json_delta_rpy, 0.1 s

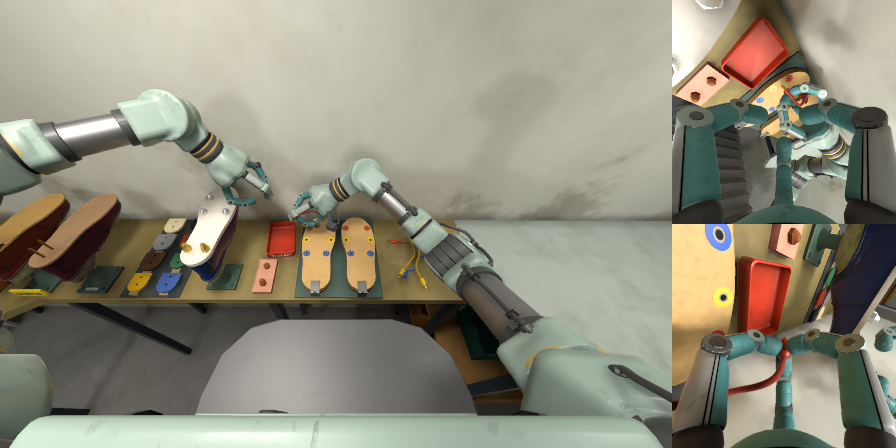R 549 122 99, -5 80 -60, 24 59 77, 7, tips 0 -11 131, 10 6 132, -10 6 132. L 538 187 197, 13 -45 -88, 99 -4 16, 37, tips 0 26 133, 23 -14 132, -23 -13 133. Base. Head 0 49. Camera 105 2 582, 66 0 -75, 0 -100 0

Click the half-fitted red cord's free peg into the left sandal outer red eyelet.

{"right": {"position": {"x": 0.3, "y": -1.6, "z": -0.2}, "rotation": {"roll": -3.5, "pitch": -0.8, "yaw": 0.5}, "grip": 0.00}, "left": {"grip": 0.27}}
